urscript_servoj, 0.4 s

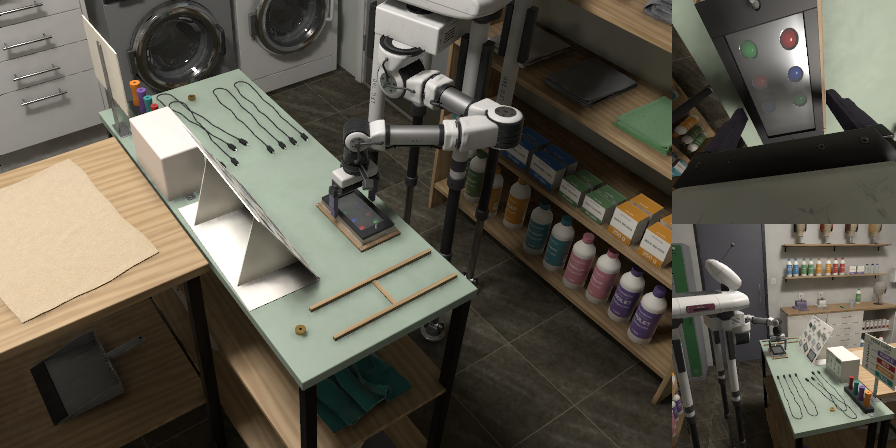R joints -83 94 88 135 85 89 56, 566 85 43, 0 -1 -100, 95 -32 0, 110. Torso joints 625. Base. Camera 1744 911 1287, -59 -44 -68, -61 79 2
servoj([-1.4450, 1.6365, 1.5279, 2.3604, 1.4835, 1.5456, 0.9766])
rq_move(0)
set_torso([0.625])
set_base([0.000, 0.000, 0.0000])

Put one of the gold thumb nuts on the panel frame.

servoj([-1.4421, 1.6522, 1.4938, 2.3566, 1.4480, 1.5600, 0.9751])
